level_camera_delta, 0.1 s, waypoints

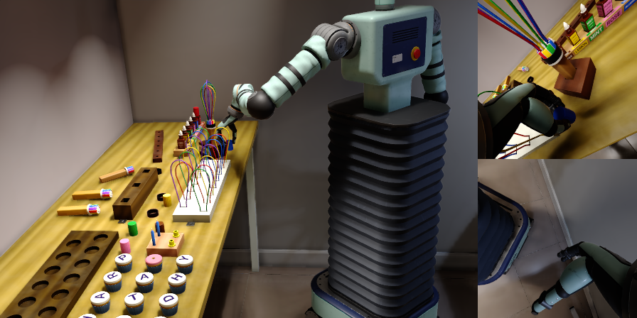R 715 1034 2076, 21 70 -69, -16 72 68, 81, tips 13 -10 103, 18 89 104, 3 90 105. L -81 695 1905, 16 99 1, 99 -16 5, 19, tips 13 -23 104, 20 -55 105, 5 -54 105. Base. Camera 1588, -2 37 93, 100 6 0

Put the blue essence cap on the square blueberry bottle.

R500500500500500500500i500500500m500500500 L502456497500530505485t501489497i499507498m500506498 B500499500
